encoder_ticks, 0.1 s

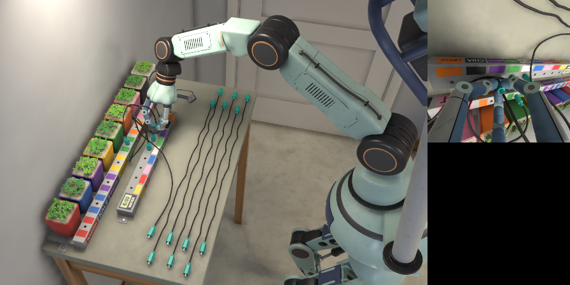R joints 18 46 66 30 62 -101, 617 -96 906, 14 38 -91, 34 85 40, 7, tips 0 -10 143, 10 6 144, -10 6 143. Torso joints 250. Base. Camera 214 810 1909, 16 -65 -74, -97 -23 0
2250,2571,2798,2394,2756,896,7,0,-10,143,10,6,144,-10,6,143,250,0,0,2048

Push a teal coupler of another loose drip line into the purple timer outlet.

2249,2582,2796,2396,2748,892,34,0,16,124,-27,-14,107,26,-14,107,250,0,0,2048
